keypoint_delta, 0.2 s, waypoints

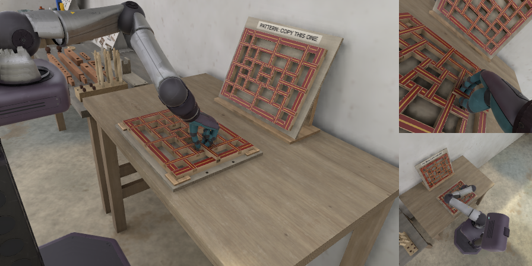R 21 517 822, -2 100 1, 83 1 56, 9, tips 15 35 124, 24 59 126, 6 60 125, -10 42 56, -22 42 51. Base. Camera 1377, 1 50 87, 100 -3 0

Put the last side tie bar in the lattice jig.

R492506494521500514505498503t501512497i499494498m500495498r500499501l500500500 B500500500
